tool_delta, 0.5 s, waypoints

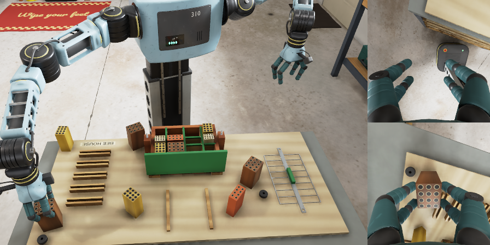R -384 733 459, 0 100 0, -34 0 94, 40, tips 19 -28 131, 19 28 131, -19 28 131, -19 -28 131. L 394 643 971, 0 100 0, -93 0 -36, 59, tips 19 38 131, 19 -38 131, -19 -38 131, -19 38 131. Base. Camera 1681, 0 67 74, 100 0 0

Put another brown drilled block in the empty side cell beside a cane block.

R496500459500500490484t500508499i500488498m500488498r500512498 L500500500500500500501t500500500i500499500m500499500r500500500 B500500500
